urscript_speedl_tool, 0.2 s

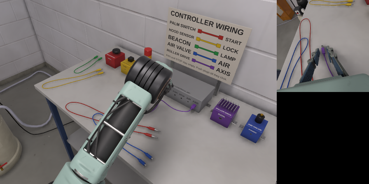R -70 713 736, -63 73 28, 42 1 91, 29. Base. Camera 755, 0 65 76, 100 0 0

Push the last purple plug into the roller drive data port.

speedl(in_tool([-0.045, 0.001, 0.048, 0.00, 0.00, 0.00]), a=5)
rq_move(201)
set_base([0.000, 0.000, 0.00])
